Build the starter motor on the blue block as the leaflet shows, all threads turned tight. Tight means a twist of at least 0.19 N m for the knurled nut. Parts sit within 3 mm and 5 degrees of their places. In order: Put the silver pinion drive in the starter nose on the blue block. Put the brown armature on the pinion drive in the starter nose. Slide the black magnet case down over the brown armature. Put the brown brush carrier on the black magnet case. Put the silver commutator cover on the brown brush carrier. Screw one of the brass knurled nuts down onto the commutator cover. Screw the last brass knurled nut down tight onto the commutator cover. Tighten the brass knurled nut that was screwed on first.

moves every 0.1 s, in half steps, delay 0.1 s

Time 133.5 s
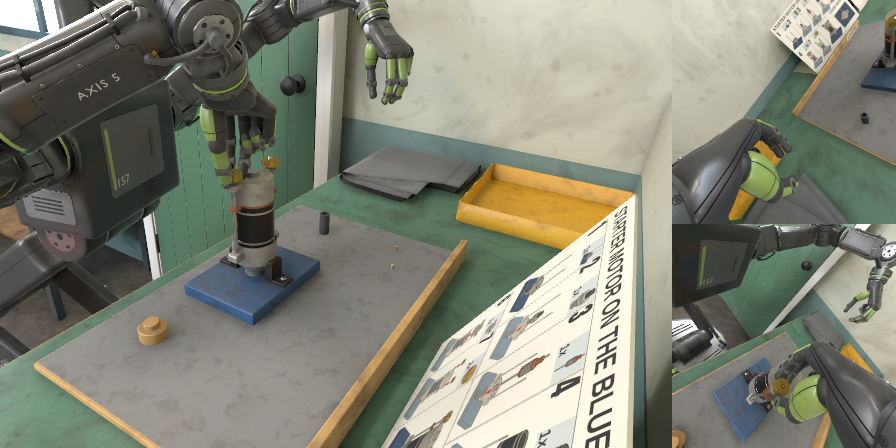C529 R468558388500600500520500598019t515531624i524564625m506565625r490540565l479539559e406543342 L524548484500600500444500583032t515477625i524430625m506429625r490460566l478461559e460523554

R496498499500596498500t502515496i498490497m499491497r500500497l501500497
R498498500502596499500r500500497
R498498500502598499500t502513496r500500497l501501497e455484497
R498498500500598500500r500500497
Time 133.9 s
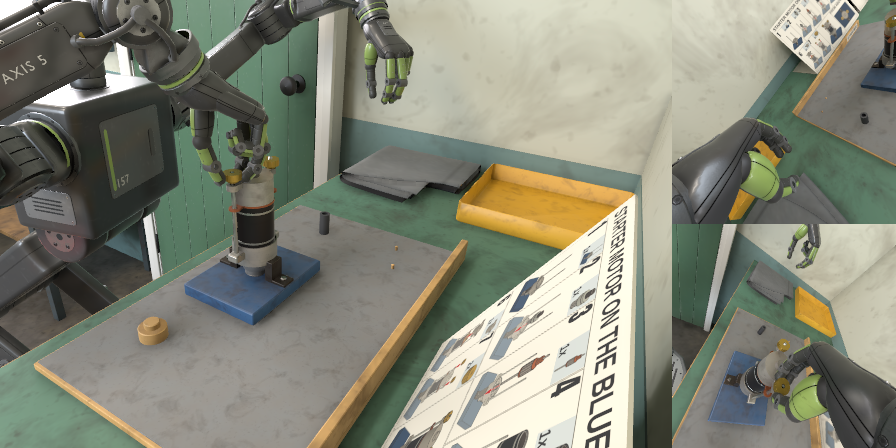C529 R467558389500600500579500561016t516533624i524563625m506564625r490540562l479539556e392543338 L524548484501600500444500583032t515477625i524430625m506429625r490460566l478461559e460523554

R498498500500598500500r500500497l500500498
R498498500500598500500l500500498
R498498500500596500500t500514495r500501498l500500498e514444528
R498498500500596500500
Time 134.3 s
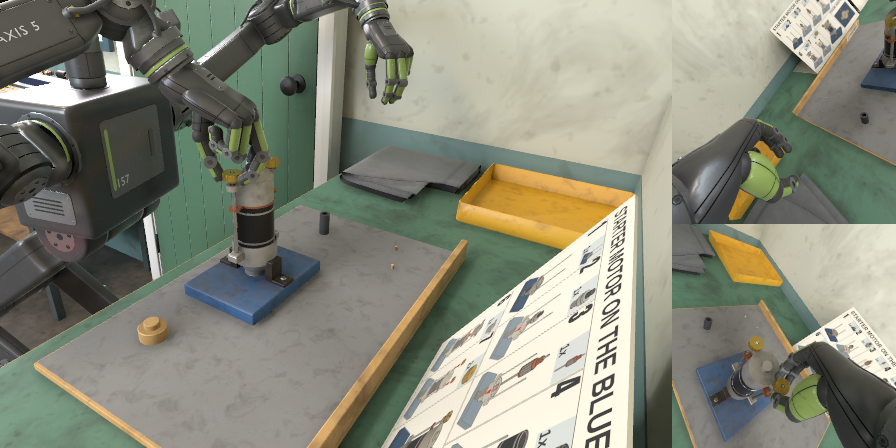C529 R467559389500600500600500492016t516532624i524563625m506564625r491540558l479540553e389536340 L524548484500600500444500583032t515477625i524430625m506429625r490460566l478461559e460523554

R498498500500598500500
R498500500500598500500m500493497r499501499l500501499e542432557
R498500500500590500500
R496498499500556500500t499509497i499493498m501496498r499501499
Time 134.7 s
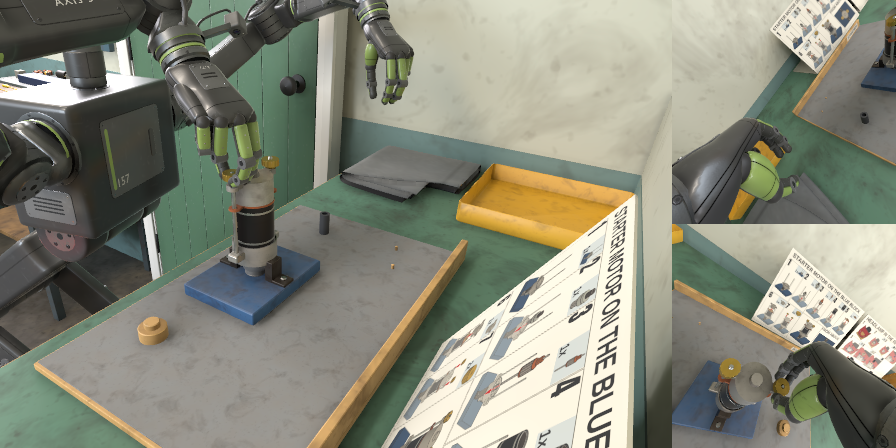C529 R468559389500600500569500428016t516532624i524563625m506563625r490541557l479540552e396522350 L524548484500600500444500583032t515477625i524430625m506429625r490460566l478461559e460523554

R497498497500520500500r500501499l500501499
hold
Rt500512497r500501499
Rt500510498i499495499m499496499
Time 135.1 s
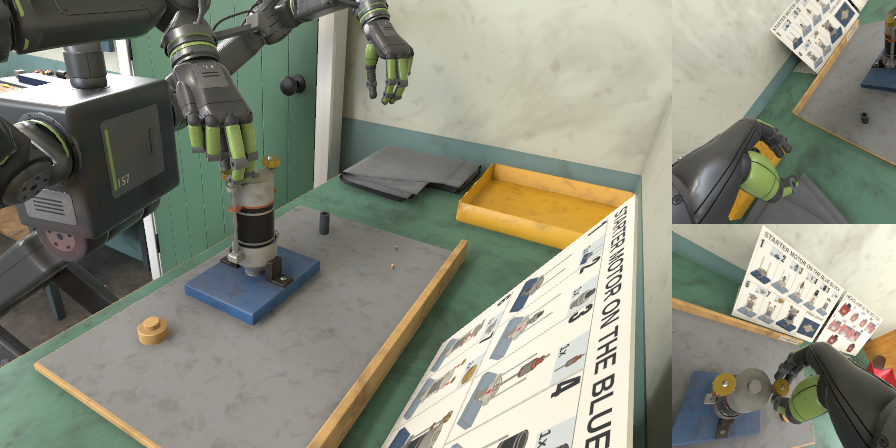C529 R468558389500600500556500417017t515531624i524562625m507564625r490542556l478542551e400518355 L524548484500600500444500583032t515477625i524430625m506429625r490460566l478461559e460523554

R498496500501492502500t500503499i499498499m500499499
R498496500501478502500t500499500i500501500m500501500r500499500
R499496498502448500500t500496500i500503500m500503500
R496496499500418500500i500503500m500503500e460548451
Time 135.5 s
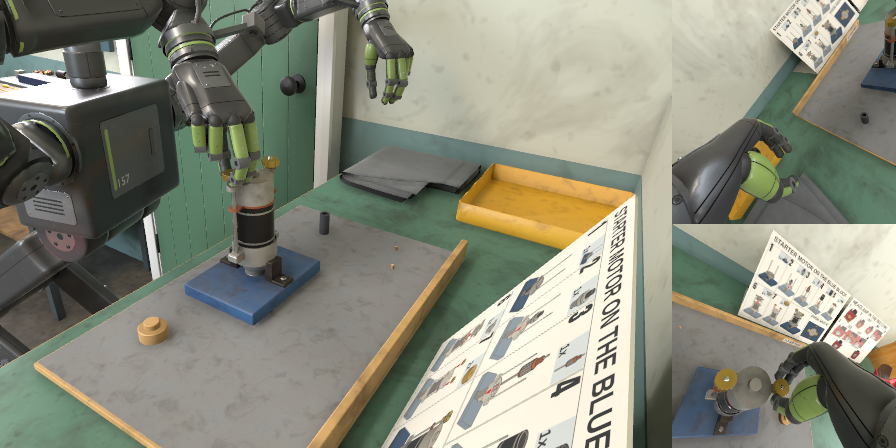C529 R468558389499600500566501425020t515530624i524564625m507565625r490542556l478542551e399519353 L524548484501600500444500583032t515477625i524430625m506429625r490460566l478461559e460523554

R496498499500406500500
R496498499500404498500t500498500i500503500r500499502l500499503
R498500500500404498500t500499500
R499498498500404500500t500499500l500499503e482550473
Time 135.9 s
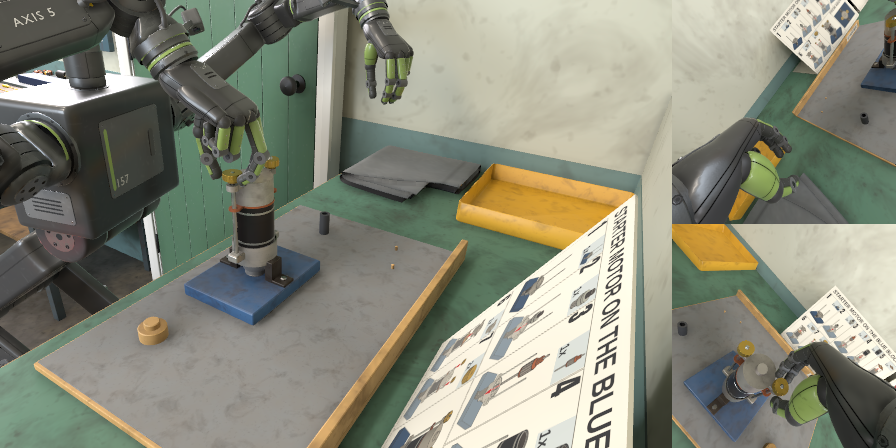C529 R467558389499600500599501485026t515527624i524568625m507568625r490541557l478541552e391531343 L524548484501600500444500583032t515477625i524430625m506429625r490460566l478461559e460523554

R499498498500404500500r500500504l501499504
R498498500502404499500t500499500i499500500r500499504l501499504
R498500500500402498500l501499504
R498500500500404500500m500501501r500500502e536512503
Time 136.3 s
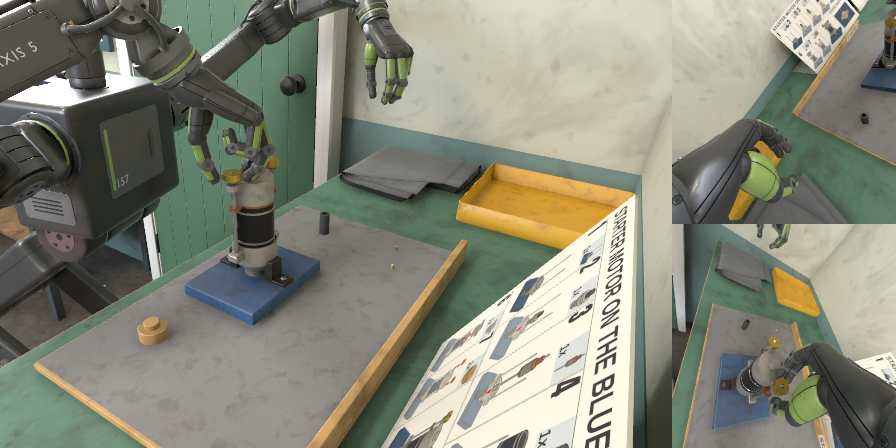C529 R467558389499600500584501554027t515526624i524568625m507568625r490540561l479539557e390541338 L524548484501600500444500583032t515477625i524430625m506429625r490460566l478461559e460523554

R498500500500404500500r500500502l500500502
R500498500500404500500r500500502
R500500500500402500500r500500502e570498525
R500500502500410498500r500500502
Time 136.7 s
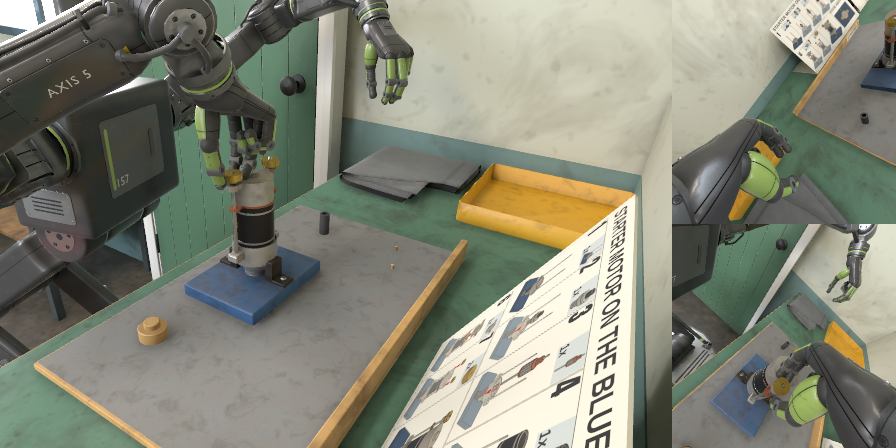C529 R468558388498600500527500596028t515526624i523568625m507569626r490540564l479539559e401543340 L524548484501600500444500583032t515477625i524430625m506429625r490460566l478461559e460523554

R498498501500444498500
R498498501
hold
hold
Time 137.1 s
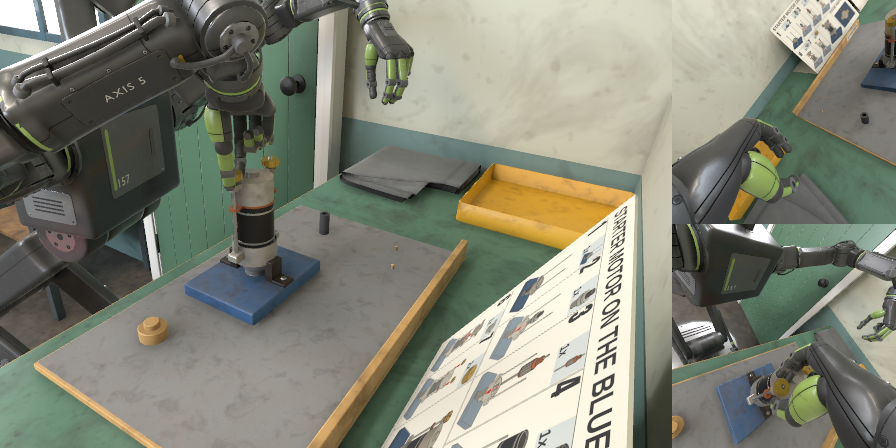C529 R468558388499600501492499600028t515526624i523568625m507569626r490540565l479539559e410543344 L524548484501600500444500583032t515477625i524430625m506429625r490460566l478461559e460523554

R498498500498502500500t500504501i500495500m500494500
R500498500499504498500
R498498500499508498500t500504500i500495500m500499499
R498498500500518500500t500503500i500499500m500497499
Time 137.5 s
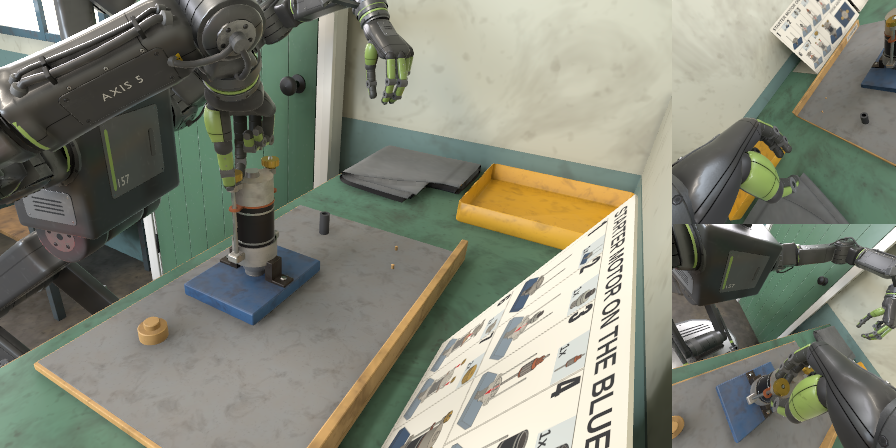C529 R468558388500600500495500600021t515529625i524565626m507566626r490540565l479539559e410543344 L524548484501600500444500583032t515477625i524430625m506429625r490460566l478461559e460523554

R498498500500550500500t500505498i500497499m500495498
R496496499500580500500t501510497i499494498m499492498r500501498l500500498e436498476
R496496499500592498500t502516495i499491497m499491497r500500497l501500497
R496496501500596498500m499490496
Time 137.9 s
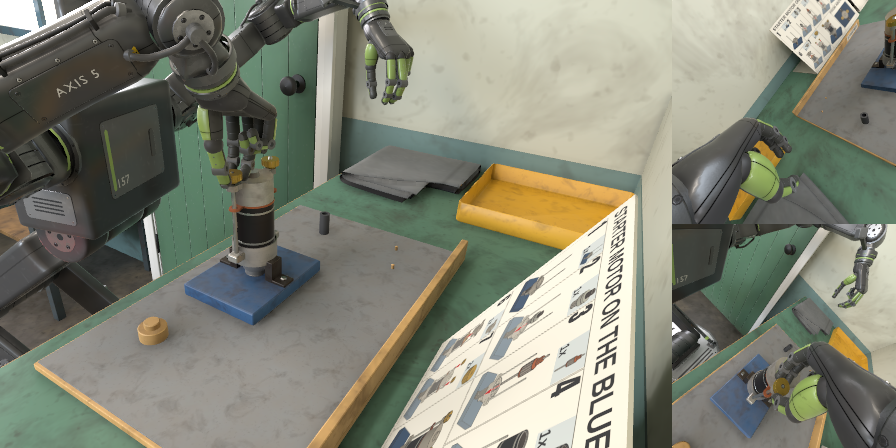C529 R468558388499600499537501593017t515532624i524564625m506565626r490540564l478539558e402543341 L524548484500600500444500583032t515477625i524430625m506429625r490460566l478461559e460523554

R498496501500598498500i498490497r500500497l501501498
R498496501500598498500r500500497l500500498e455482497
R498496501500596498500l500500498
R498496501500596498500t501513496i499492498m500492497r500500497l500500498
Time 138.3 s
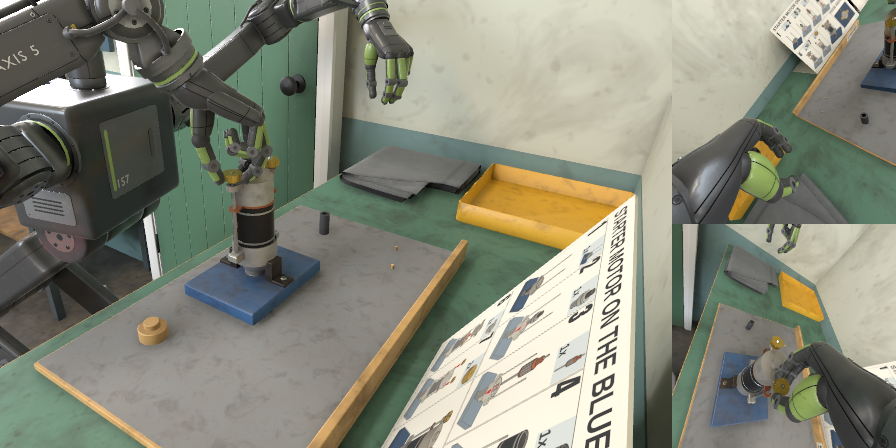C529 R467559389500600499590501545016t515532624i524564625m506564625r490540561l479540555e390541338 L524548484501600500444500583032t515477625i524430625m506429625r490460566l478461559e460523554

R500496500500596500500t501515495i499491497l500501498e501452521
R500494500500598500500r500501497l500501498
R500494502500598498500t501512496i498493498m500493498l500501498
R500496502500596498500t500510497i498494498m500495498
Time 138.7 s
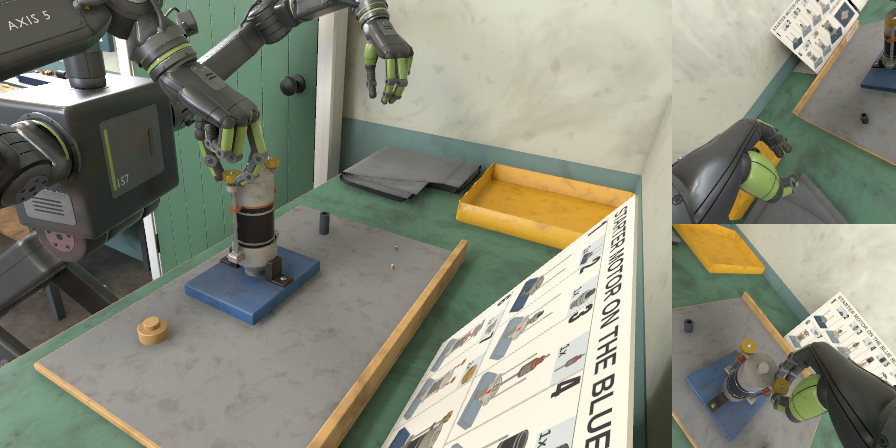C529 R467558389499600499596501473016t515532624i525563625m506563625r491541558l479541552e390532342 L524548484501600500444500583032t515477625i524430625m506429625r490460566l478461559e460523554

R500496500502596499500r499501499l500501499e540434557
R500496500500590500500
R498494500500556500500t501512496r499501499
R498496500500520500500t501512497i499495499r500502499
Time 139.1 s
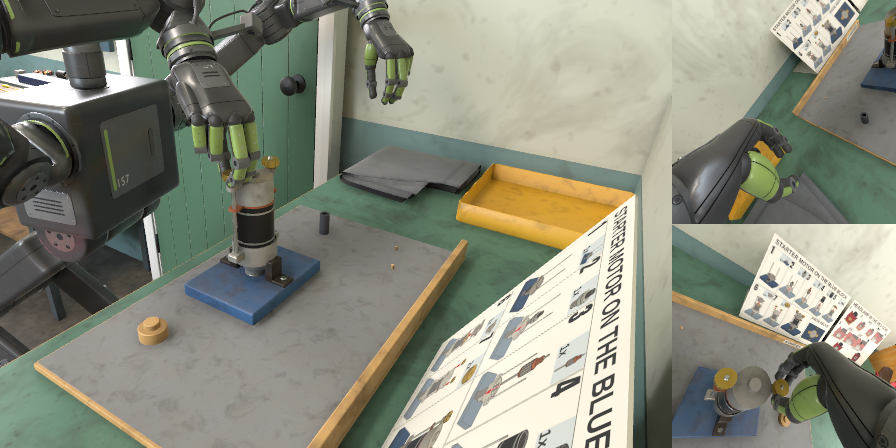C529 R468558389499600499559500419017t515531624i524563625m506563625r490542556l478542551e399519353 L524548484500600500444500583032t515477625i524430625m506429625r490460566l478461559e460523554

hold
Rm500494498
R498496500500498500500t501510497m500496498
R498496500500492500500t500503499i500498499m500499499
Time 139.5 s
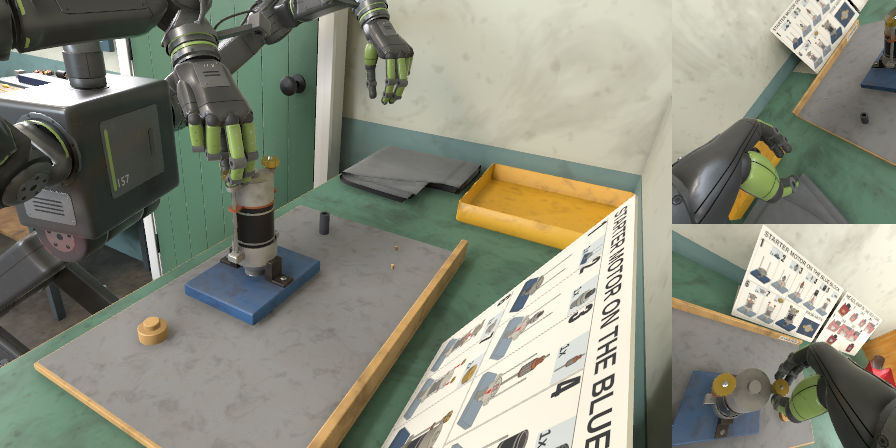C529 R468558389500600499556500417017t515531624i524563625m506563625r490543556l478542551e400517355 L524548484501600500444500583032t515477625i524430625m506429625r490460566l478461559e460523554

R498496500500480500500t500499500i500501500m500501500r500499500
R498496500502448500500t500497500i500504500m500503500
R496498499502418500500t500496500i500505500m500504500e459550449
R494500499500406500500i500503500m500503500
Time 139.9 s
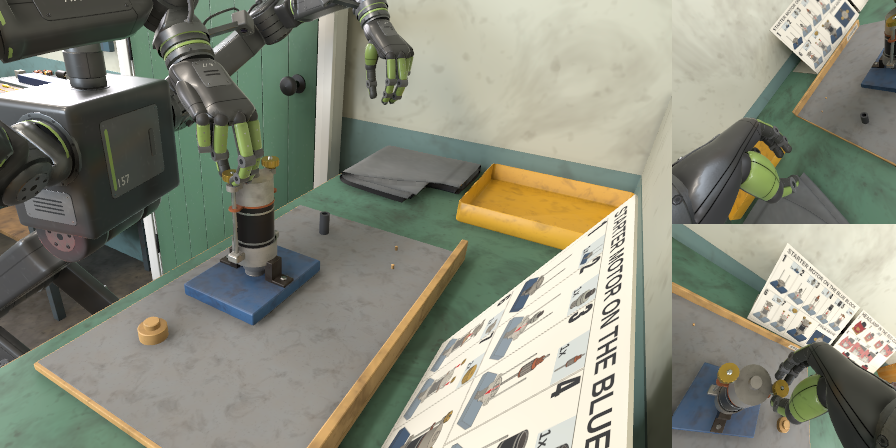C529 R468558389499600500577501436022t515528624i524565625m506565625r490542556l478542551e398521351 L524548484500600500444500583032t515477625i524430625m506429625r490460566l478461559e460523554

R494498499500404500500t500498500r500499502l500499501
R496498499500404500500i500501500m500501500r500499506l500500503
R499500498500404500500r500500505l500499503e480552471
R498500500500404500500r500499503l501497504
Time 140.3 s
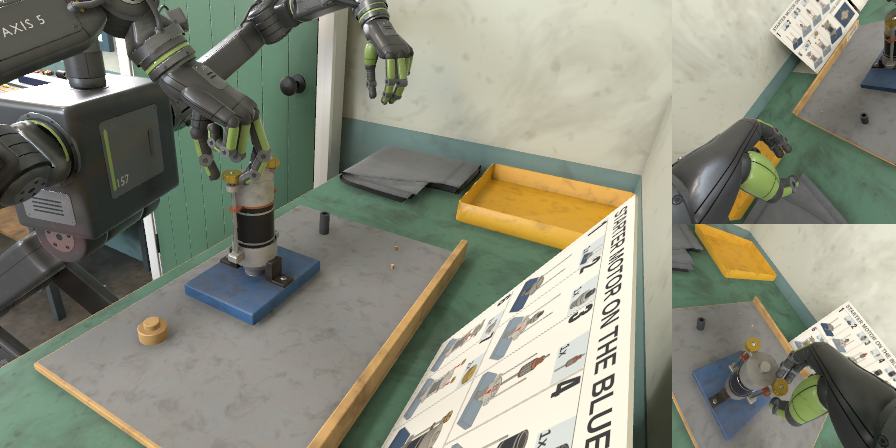C529 R467558389499600500600501503027t515526624i524568625m506568625r490541560l478541553e390534341 L524548484501600500444500583032t515477625i524430625m506429625r490460566l478461559e460523554

R498498500500404500500r500500502l501498504
R498498500500404498500r500500502l501499504
R500500498500404498500r500500502e536514503
R500500500500402500500r500500502l500500502
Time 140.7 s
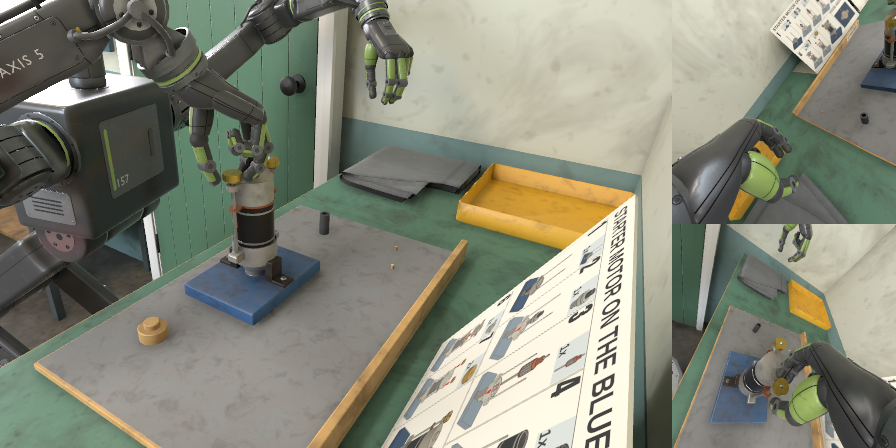C529 R467558388499600500573501568028t515526624i524568625m506568625r490541563l479539558e392542338 L524548484501600500444500583032t515477625i524430625m506429625r490460566l478461559e460523554

R500498502500402500500r500500502
R500498500500404500500e570498525
R498500500498410500500r500499501
R498500501498444500500r500499501
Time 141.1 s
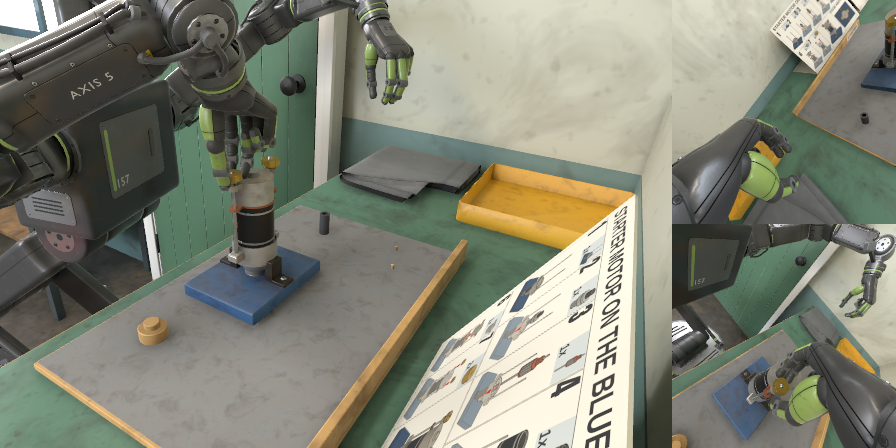C529 R468558388499600500509500600028t515526624i524568625m506568625r490541565l479539559e405543342 L524548484501600500444500583032t515477625i524430625m506429625r490460566l478461559e460523554

R498498501500480500500
hold
hold
R498498500500504498500t500505500i500495500m500495500
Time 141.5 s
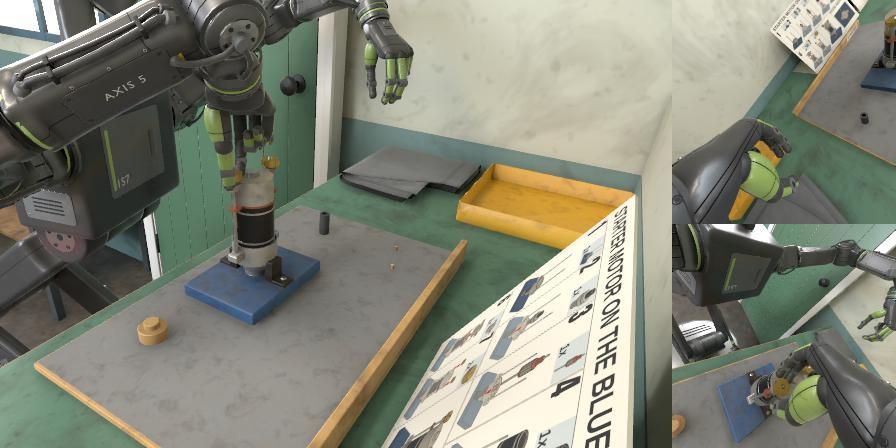C529 R468558388499600500492500600028t515526624i524568625m506568625r490540566l479539559e411543344 L524548484501600500444500583032t515477625i524430625m506429625r490460566l478461559e460523554

R498498500500506498500
R498498500500508498500t500505500i500495500m500498500
R498498500500518500500t500504500i499500500m500501500
R498498500500548500500t500503499i499498499m500497499e459496484
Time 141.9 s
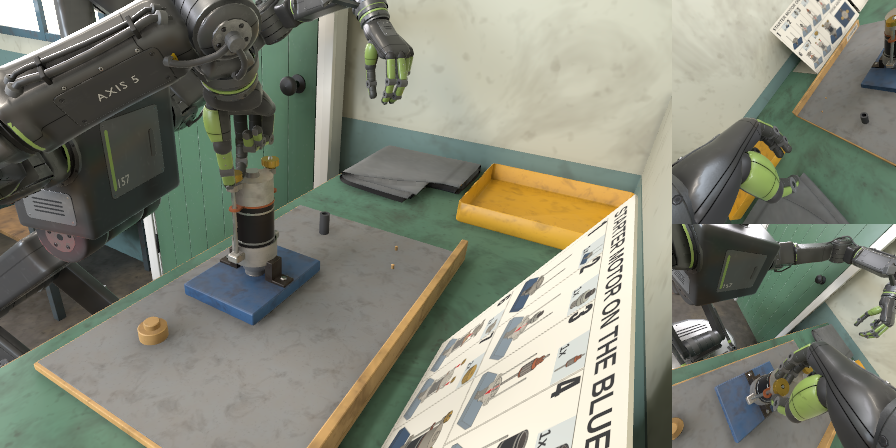C529 R468558388500600500498500600020t515530624i524564626m506566626r490540566l479539559e409543343 L524548484501600500444500583032t515477625i524430625m506429625r490460566l478461559e460523554

R498498501500580500500t501508497i499495498m500493497r500501498l500501498
R496498501500594500500t502510497i499492498r500500497l501500497
R496498501500596498500t502511497i499492498m500493498l501501497
R496496501500596498500t502512497i498491498m500493498r500500497l501501498e443490490
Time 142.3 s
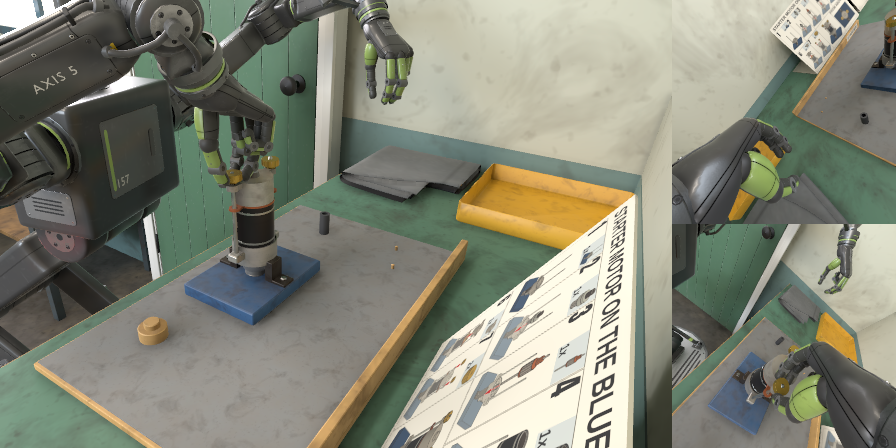C529 R468558388499600500553501585017t514532624i524565625m506565625r490540564l479539557e398543339 L524548484501600500444500583032t515477625i524430625m506429625r490460566l478461559e460523554

R498496501500598498500t502514495m500492497r500500497l500500498
R498496501500596500500i498491497l500500498
R498496501502596500500r500500497l500500498
R500496502500596500500t502513496l500501498e499452520
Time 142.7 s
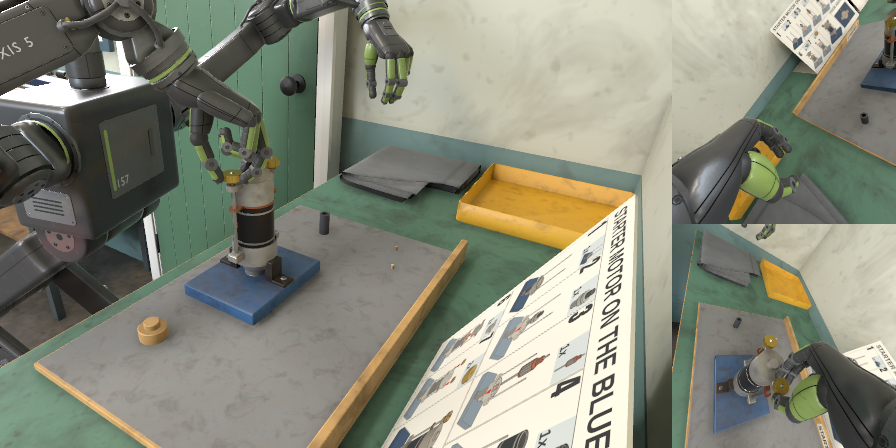C529 R467558389499600500596501528017t515532623i524564625m506564625r491540560l479540554e389540338 L524548484501600500444500583032t515477625i524430625m506429625r490460566l478461559e460523554

R500496502500598498500
R500496502500598498500m500494498r499501498l500501498
R500496502502596500500e536434548
R500496502502596500500
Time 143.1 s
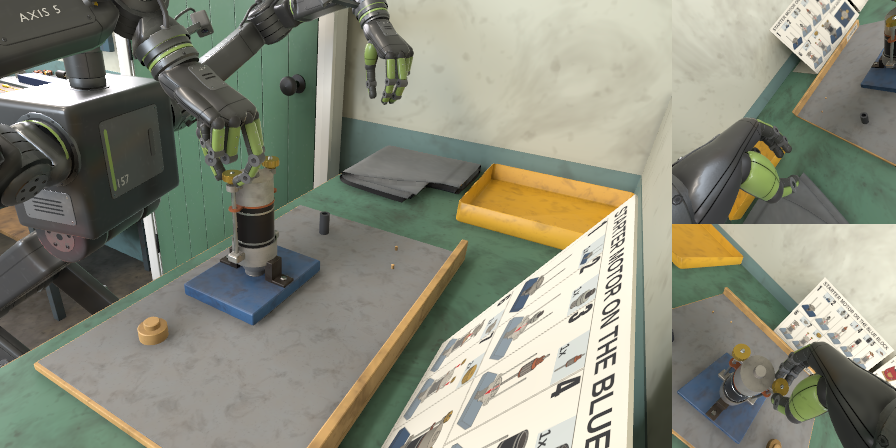C529 R467558389500600500590500457017t515532624i524564625m506563625r490541558l478541552e391529344 L524548484501600500444500583032t515477625i524430625m506429625r490460566l478461559e460523554

R500496500500590500500t501515496r500501499l500501499
R500496500500556500500
R498496500500520500500
Rt502515495r500501499
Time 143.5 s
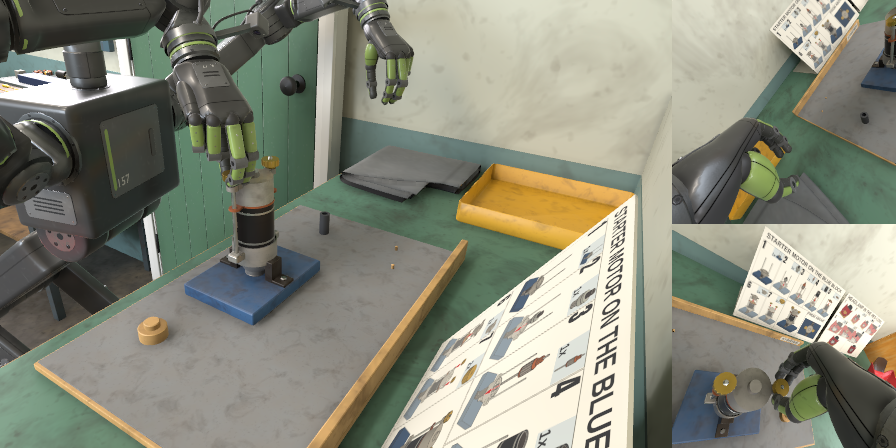C529 R468558389500600500556500417017t514531624i524563625m506563625r490542557l478542551e400518355 L524548484500600500444500583032t515477625i524430625m506429625r490460566l478461559e460523554

hold
R498496500t501512496i499494498m500496498
R498496500500492500500t500504499i500498499m500499499
R498496500500480500500t500499500i500501500m500501500r500499501e486506490
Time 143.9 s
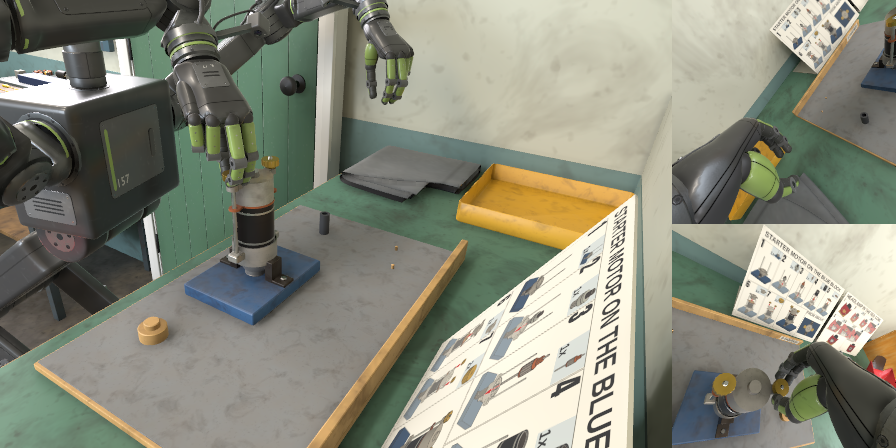C529 R468558389500600500557500418017t514531624i524563625m506563625r490542556l478542551e400518355 L524548484501600500444500583032t515477625i524430625m506429625r490460566l478461559e460523554

R498496500500448500500t500497500i500503500m500503500
R496498499500418502500t500497500i500504500m500504500
R494500499500406500500i500502500e458562445
R497500497500404500500t500497500r500500501l500500501
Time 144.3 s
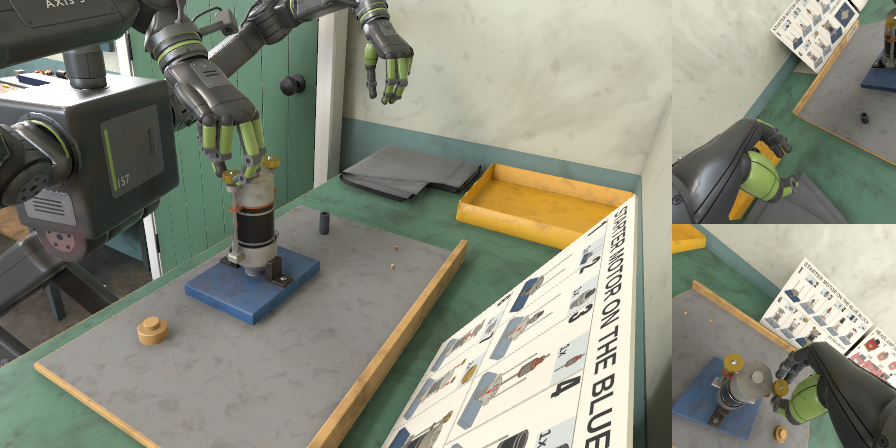C529 R468558389499600500587501451024t515528624i524567625m506567625r490541557l478542551e395524348 L524548484501600500444500583032t515477625i524430625m506429625r490460566l478461559e460523554

R496498499500404500500r500498503l500498503
R498498500500404500500i500501500r500499506l501497505
R498498500500404500500r500500504l500499503e493544480
R499500498500404500500r500499503l500500502
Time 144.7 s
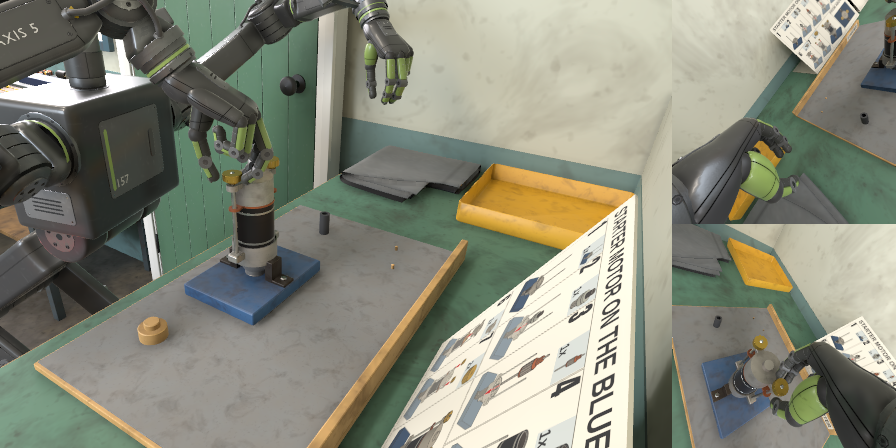C529 R467558389499600499598501521027t514526624i524567625m506568625r490540561l478540555e389537340 L524548484501600500444500583032t515477625i524430625m506429625r490460566l478461559e460523554

R499498498500402498500r500500502l500500502
R498498500500402500500r500500502e537516501
R500500500500404500500r500500502
R500500500500404500500r500500502l500500502
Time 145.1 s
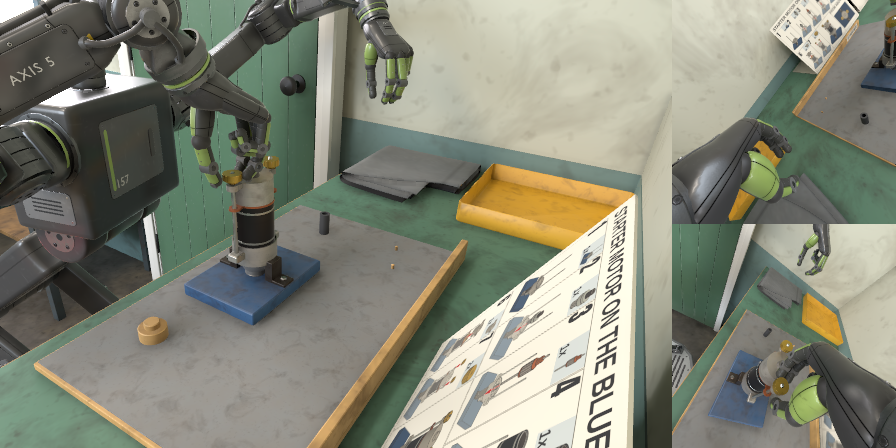C529 R467558388499600500559501581027t514525624i524568625m506568625r490540564l478540557e394542338 L524548484501600500444500583032t515477625i524430625m506429625r490460566l478461559e460523554

R500500500500402500500e568496525
R500498502500408500500
R498498501500444500500l501499501
hold
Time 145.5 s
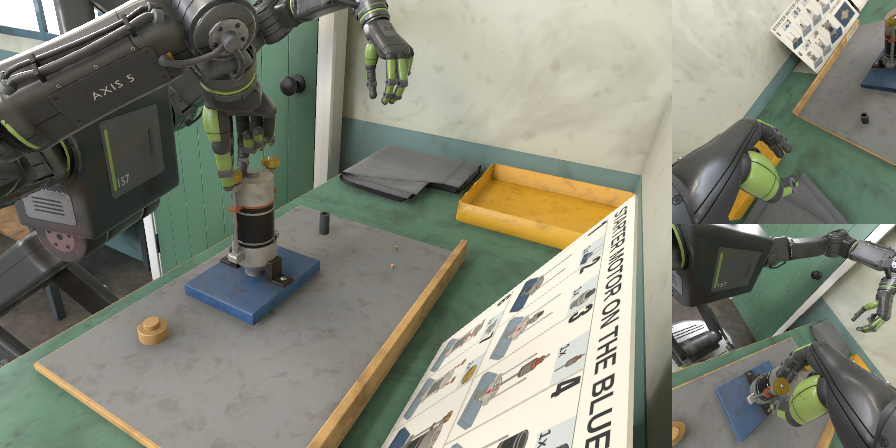C529 R468558388499600500496500600027t514525624i524568625m506568625r490540566l478540559e408542343 L524548484501600500444500583032t515477625i524430625m506429625r490460566l478461559e460523554

hold
hold
R498498500499502498500t501504500i500497500m500496500
R500498500499504496500
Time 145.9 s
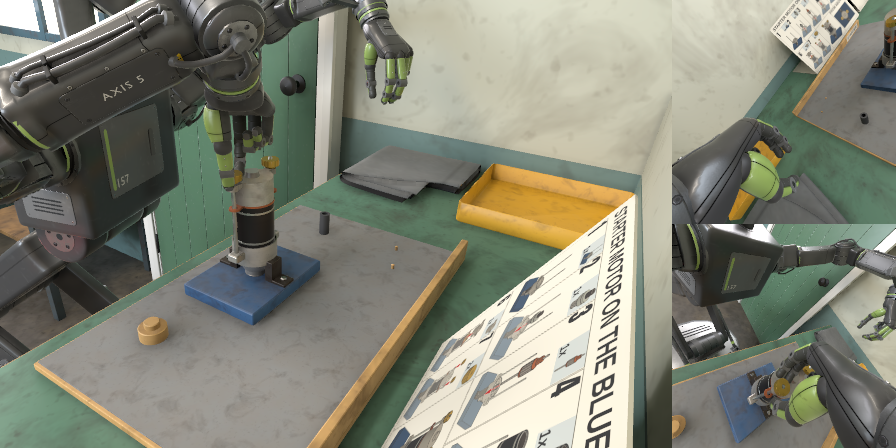C529 R468558388499600500493500600027t514526624i524568625m506568625r490540566l479539560e410542344 L523548484501600500444500583032t515477625i524430625m506429625r490460566l478461559e460523554

R498498501500508498500t500504500m500501500
R498498501500518500500t500504500i500502500m500502500
R498498500500550500500
R496498501500580498500t500501500i500501500e434498476
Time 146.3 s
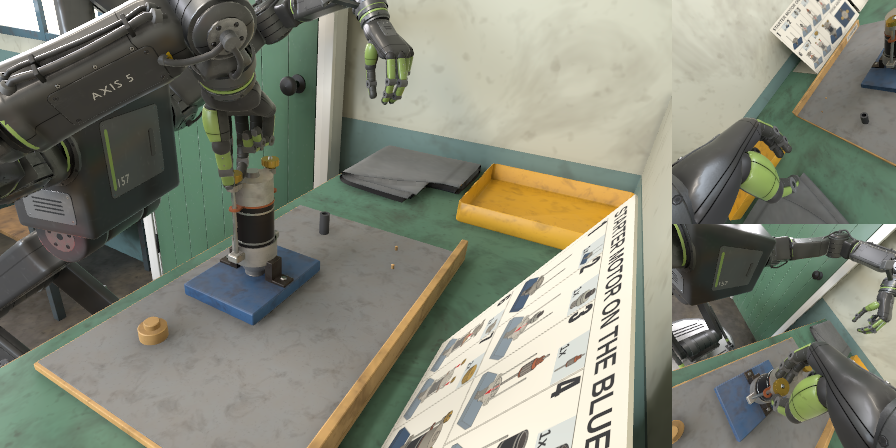C529 R468558388500600499505501600022t515530624i524567625m506568625r490540566l479539560e408542343 L524548484500600500444500583032t515477625i524430625m506429625r490460566l478461559e460523554

R496498501500592498500t501504499i499497500m500496499l500500499
R495496503502596499500t501511497i499493499m500493498r500500497l500500498
R497496503502598499500t502515495i499492498m500491497l501500497
R500498502502596500500r500500497e457484498
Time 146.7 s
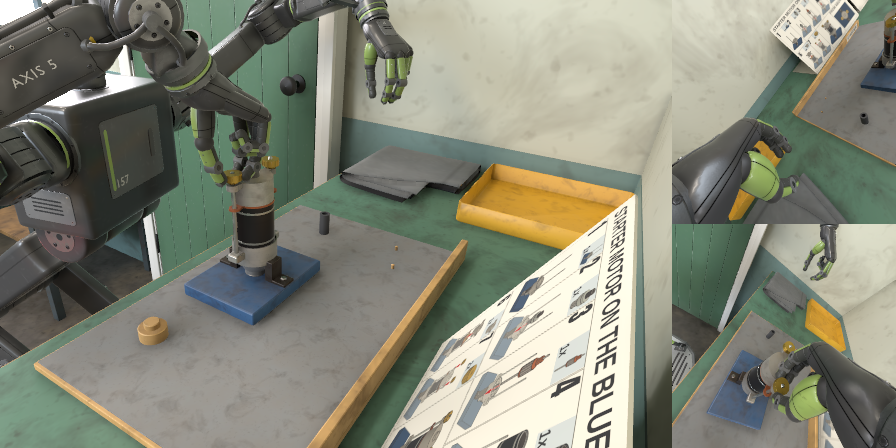C529 R467558388500600499568500573018t515533624i524566625m506566625r490540564l479539558e394543338 L523548484501600500444500583032t515477625i524430625m506429625r490460566l478461559e460523554

R500498502502594500500t502514495i499492498r500500497l501501497
R499496504500596500500r500500497
R501496504500596500500r500500497l500500498
R501496502502596499500r500500497l500500498e513444530
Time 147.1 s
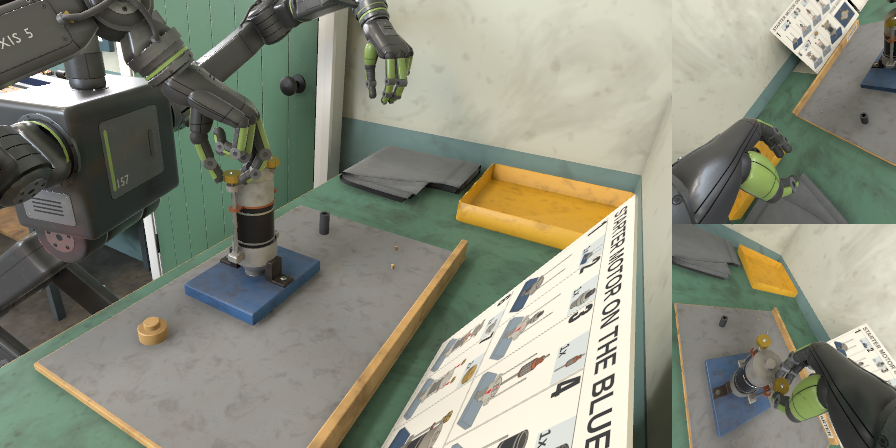C529 R467559389500600499600500510016t515533623i524565625m506565625r491540560l479540555e388538339 L523548484501600500444500583032t515477625i524430625m506429625r490460566l478461559e460523554

R501496502502598499500
R502496500500598500500
R502498500500596500500r499501499l500501498e544432558
R502496500500592500500
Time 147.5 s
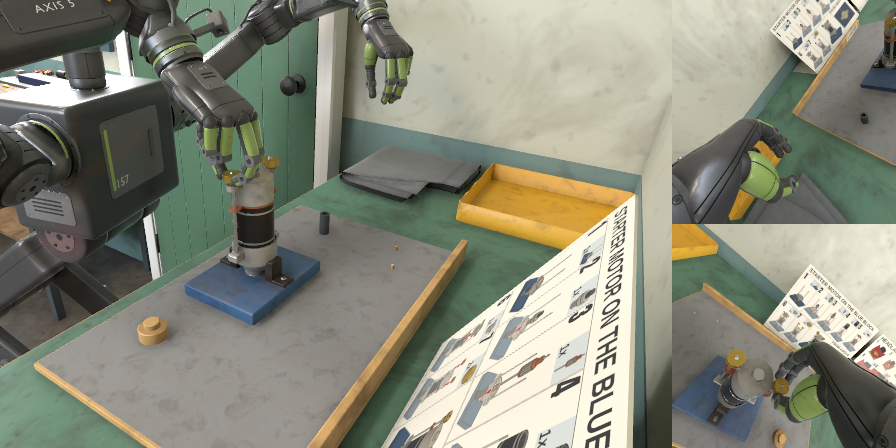C529 R467558389500600500581500442017t515532624i524564625m506564624r491540558l479540553e393525347 L523548484501600500444500583032t515477625i524430625m506429625r490460566l478461559e460523554

R500496498500558500500
Rt502516495r500501499l500501499
hold
hold
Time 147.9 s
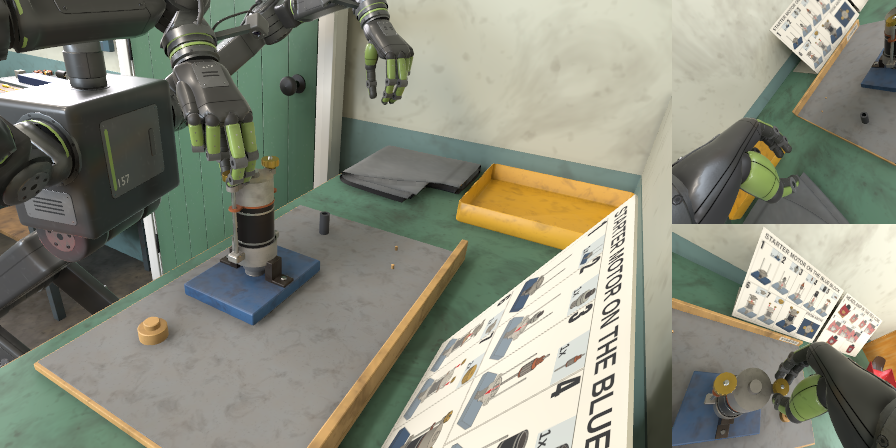C529 R468558389501600499557499418017t514532624i524563625m506564624r490541557l478541551e399517355 L524548484501600500444500583032t515477625i524430625m506429625r490460566l478461559e460523554

R500498498501492502500t502512497i499496499m500496499r500501499
R500498498503480505500t501504499i500499500m500499500r500501500
R499498498503450503500t500499500i500501500m500501500r500500501
R498498500502418500500t499497500i500503500m500503500r500499501e459550449
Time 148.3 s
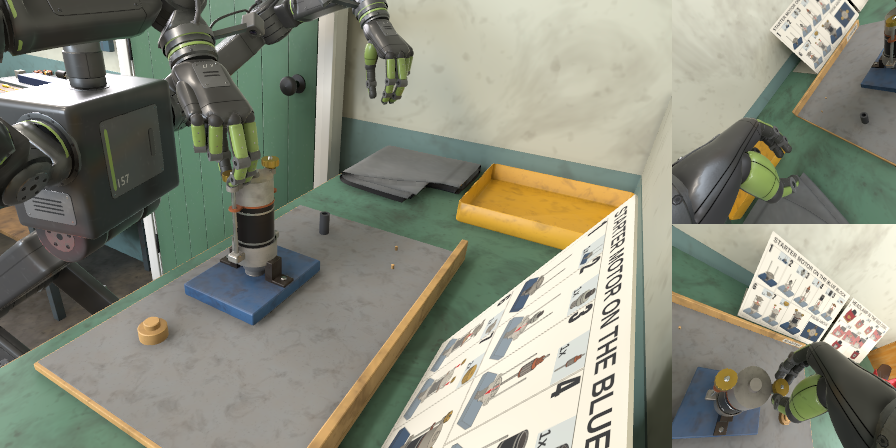C529 R468558389499600500565501424018t515531624i524564625m506565625r490542556l478541551e399518354 L524548484501600500444500583032t515477625i524430625m506429625r490460566l478461559e460523554

R496500499500404500500i500503500m500503500
R496498499500404500500i500501500
R497498497502404500500m500500499
R499498498502404500500t500498500i500501500m500499500r500500502l501498502e477554468
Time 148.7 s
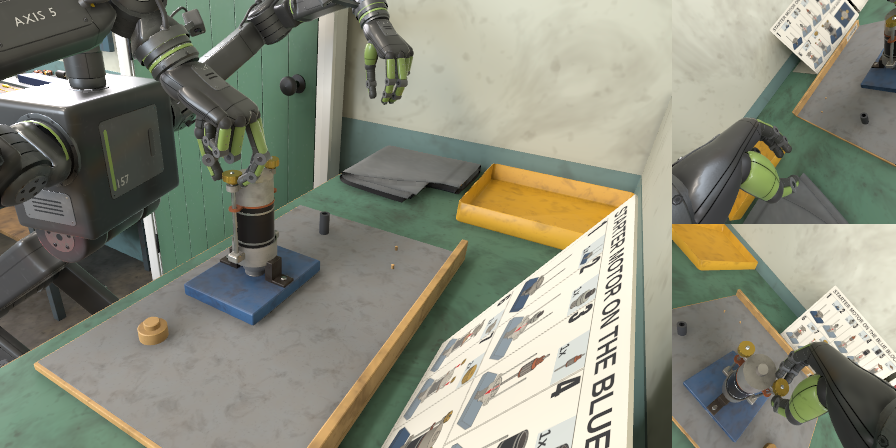C529 R468558389499600500599501484023t514529624i524566625m506568625r490541557l478541551e391530343 L524548484501600500444500583032t515477625i524430625m506429625r490460566l478461559e460523554

R498498500502404499500t501497500m500500501r500501504l500498505
R498498500500404498500m500501501r500500505l500499504
R499500498500402498500i500501500l500500503
R499500498500402500500e536514503
